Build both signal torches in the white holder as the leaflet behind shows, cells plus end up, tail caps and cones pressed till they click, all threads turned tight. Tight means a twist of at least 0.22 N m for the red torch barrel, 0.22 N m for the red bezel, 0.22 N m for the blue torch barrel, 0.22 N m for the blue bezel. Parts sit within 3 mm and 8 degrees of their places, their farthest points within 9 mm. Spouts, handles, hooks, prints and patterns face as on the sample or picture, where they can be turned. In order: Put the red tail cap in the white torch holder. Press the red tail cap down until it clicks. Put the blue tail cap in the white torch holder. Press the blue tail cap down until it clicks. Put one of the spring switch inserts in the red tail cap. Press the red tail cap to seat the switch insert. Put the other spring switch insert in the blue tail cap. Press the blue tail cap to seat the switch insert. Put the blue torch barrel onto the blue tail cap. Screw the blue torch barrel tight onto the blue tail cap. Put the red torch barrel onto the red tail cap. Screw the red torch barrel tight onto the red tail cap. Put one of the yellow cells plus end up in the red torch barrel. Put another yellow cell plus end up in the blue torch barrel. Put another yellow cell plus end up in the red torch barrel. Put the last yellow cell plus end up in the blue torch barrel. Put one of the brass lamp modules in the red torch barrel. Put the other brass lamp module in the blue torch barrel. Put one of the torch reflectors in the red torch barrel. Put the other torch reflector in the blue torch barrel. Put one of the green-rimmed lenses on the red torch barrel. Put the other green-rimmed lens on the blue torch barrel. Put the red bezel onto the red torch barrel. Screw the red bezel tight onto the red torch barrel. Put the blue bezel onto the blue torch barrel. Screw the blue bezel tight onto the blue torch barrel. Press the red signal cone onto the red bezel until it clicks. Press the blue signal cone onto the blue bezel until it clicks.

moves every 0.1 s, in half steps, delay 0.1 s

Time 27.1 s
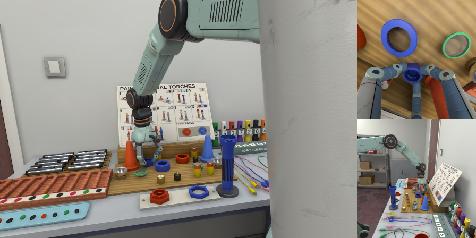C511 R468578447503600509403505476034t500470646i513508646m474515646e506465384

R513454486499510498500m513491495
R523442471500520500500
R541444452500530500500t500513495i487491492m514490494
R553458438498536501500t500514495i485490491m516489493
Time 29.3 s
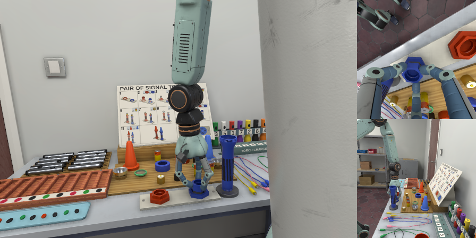C511 R512574394509600502433505574034t500470646i513507646m474515646e520428372

R499508502498496499500
R500508500499496498500
R500508500
R500508500
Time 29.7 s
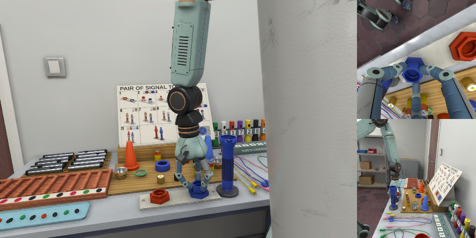C511 R512576394510599501432506573034t500470646i513507646m474515646e519430373

R500506500
R500506500t500513495i488491492m514490494
Rt500512496i489491494m513490495
R500500500
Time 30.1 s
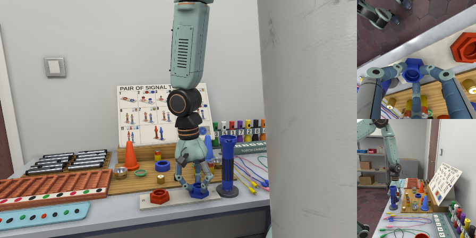C511 R512577394510599501431506573034t500470646i513507646m474515646e518431374

hold
Rt500509497i492493495m510493496
Rt500503499i497498498m503497499
Rt500499500i501501500m499500500
Rt500497500i503502500m497502500
Rt500495500i504502500m496502500
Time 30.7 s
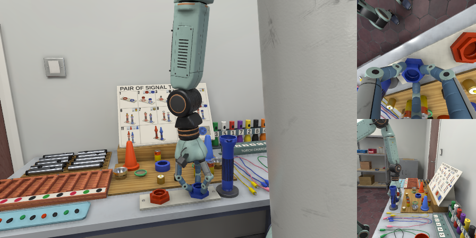C511 R512577394510599501431506573037t500469647i514508646m473515646e518431374

Rt500486500i523513500m488507500
Rt500490500i521512500m491505500
Rt500496500i516509500m496503500
hold
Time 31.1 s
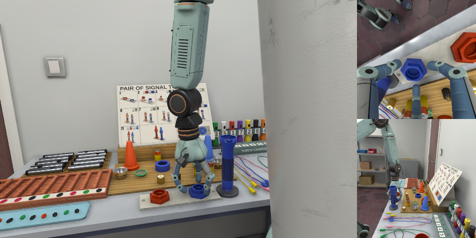C511 R512577394510599501431506573065t500457647i532518647m463521647e518431374

hold
R500498500
R500492500501500502500
R500486500
R500482500
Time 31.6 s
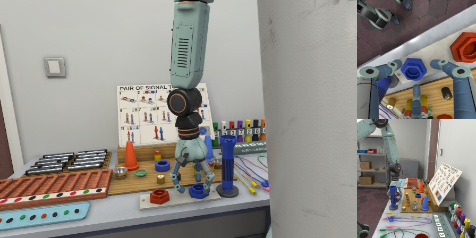C511 R512576394510599502431506573065t500459647i535520647m464521647e519430373

R500484500
R500492500
R500496500
hold
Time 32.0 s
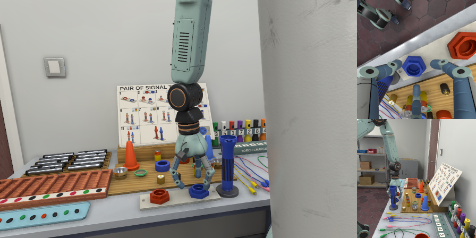C511 R512573394510600502431505573065t500459647i535520647m464521647e520428372

hold
Rt500505500i496498500m504497500
hold
Rt500505500i496498500m504497500
Rt500505500i496498500m504498500
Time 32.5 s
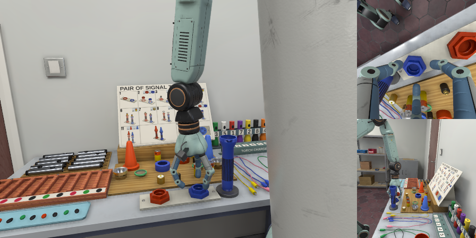C511 R512573394510600502431505573060t500463647i533519647m467519647e520428372

Rt500505500i496497500m504498500
Rt500505500i496497500m504498500
Rt500505500i496497500m504498500
Rt500505500i495498500m504498500
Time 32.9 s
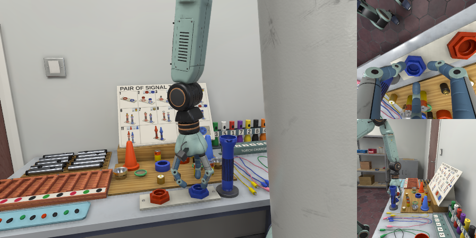C511 R512573394510600502431505573049t500468647i528516647m471517647e520428372

Rt500505500i495498500m504498500
Rt500505500i495498500m504498500
Rt500505500i496497500m504498500
Rt500505500i496497500m504498500
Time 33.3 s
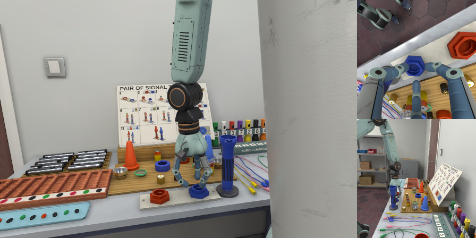C511 R512573394510600502431505573038t500474647i523514647m475514647e520428372

Rt500505500i496497500m504497500
Rt500505500i495498500m504497500
Rt500505500i495498500m504497500
Rt500505500i495498500m504498500
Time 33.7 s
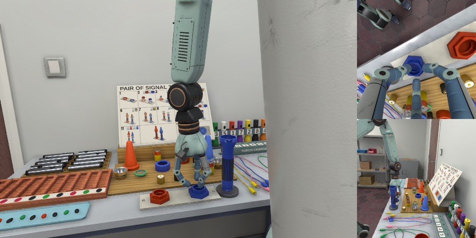C511 R512573394510600502431505573027t500480647i519511647m480511647e520428372

Rt500505500i496497500m505498500
Rt500505500i496497500m505498500
Rt500505500i495497500m505498500
Rt500505500i495497500m504497500
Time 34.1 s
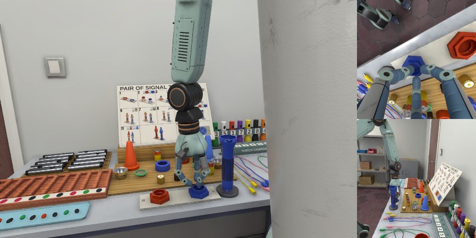C511 R512573394510600502431505573016t500486647i514508647m485509647e520428372

Rt500505500i495497500m504497500
Rt500505500i495497500m504497500
Rt500505500i495497500m505497500
Ri495497500m505497500
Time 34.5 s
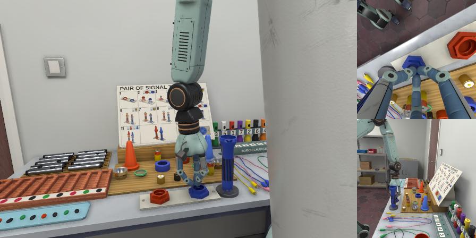C511 R512573394510600502431505573004t500492647i508505647m489506647e520428372

Rm505497500
R500500500499500502500t500503499i496497498m503499499
R502498499498500507500t500506497i493495496m505497497
R502498499498500509500t500505497i493496496
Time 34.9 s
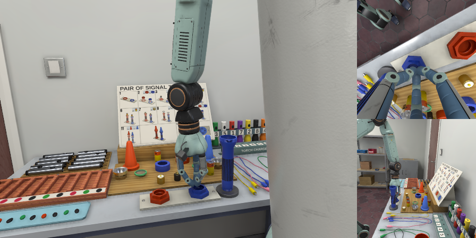C511 R512573394509600501431505573000t500493648i507504649m492504648e520428372

R500498500499500511500t500506497m505497497
R500500500498500509500i493495496m505497497
R502502501498500507500m506497497
R509508502
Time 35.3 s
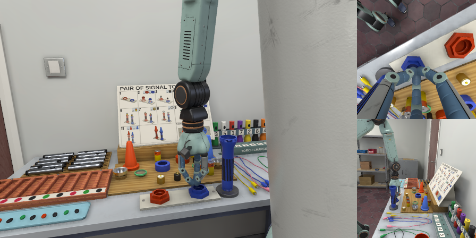C511 R512573394502600500431501573000t500494647i506504648m493504647e523427372

R513512503
R513512503t500505497i493496496
R509512502
R504516501
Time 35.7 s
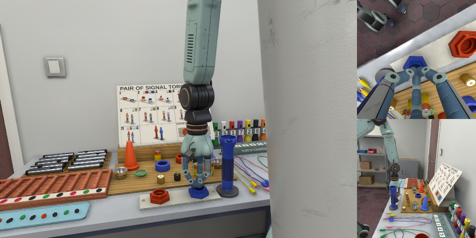C511 R514575395500600499431501573000t500494647i506504648m493504647e524428375

R502520499m505497497
R500520500i494496496
R500522500t500508496i490494494m509495495
R500528500t500516491i480489486m517490488
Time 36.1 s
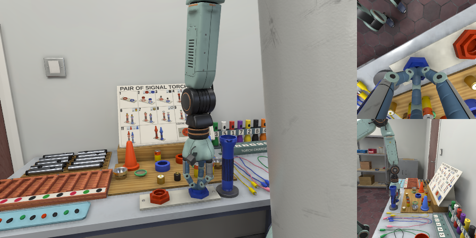C511 R515578395500600499431501573000t500493647i506504648m494504646e524431376

R500534500t500523485i472484477m525486480
R500534500t500524485
R500530500
R500516500
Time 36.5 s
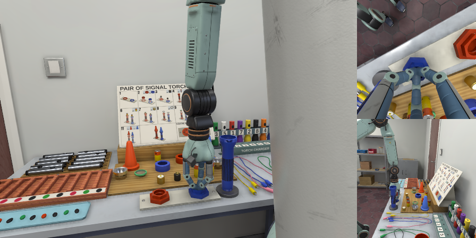C511 R515578395500600501431499573000t500494647i505502647m495502645e524431377

R500498500
R500484500
R498472501
R500478500t500522486
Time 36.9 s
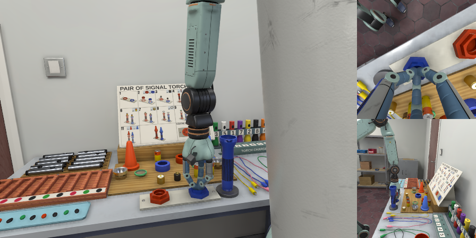C511 R515577395500600500431501573000t500495647i505504647m495504646e524430376

hold
hold
hold
R491490511500492500500
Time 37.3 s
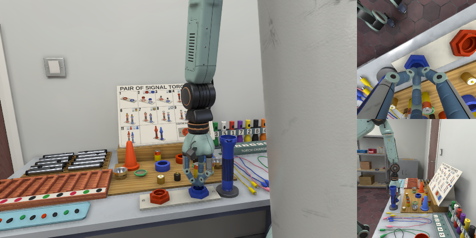C511 R515574395500600499431501573000t500495647i505504647m495504646e525428374

R480484526500480500500t500512491i482489486m515491488
R466484549500458500500t500494497i502501495m498501497
R453490565500438500500t500481500i515509500m485509501
R445496573500428500500t500481501i517510501m484510502
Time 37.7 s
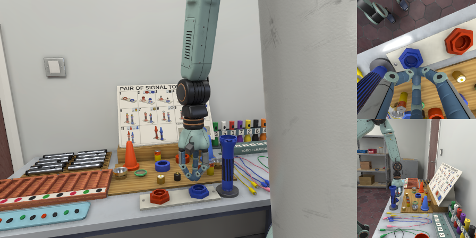C511 R511571401500600499420501560000t500493646i506503646m494503645e524427374

R447502573500430500500t500485502
R461508554501450502500i508504501
R477510531501474502500
R489508513i501500500m499500500
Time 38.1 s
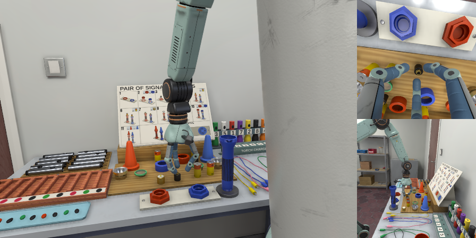C511 R500572415500600499401501516034t500475647i521513647m479513647e521434377

R497502503502498499500
R500500500t500501500i499499500m500499500
hold
R500504500
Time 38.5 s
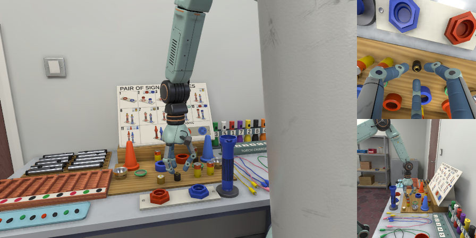C511 R499572417501600500401501512035t500474647i522513647m478513647e520435378

R500514500
R500524500
R500526500
R500520500
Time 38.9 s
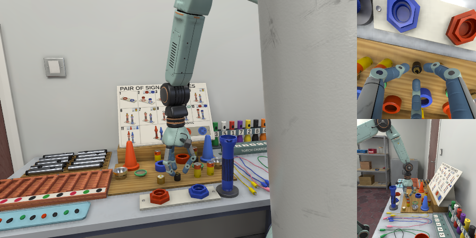C511 R499575417501600499401501512034t500475647i521512647m478512647e519438379

R500512500
hold
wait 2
Rt500505500i495497500m505497500
hold
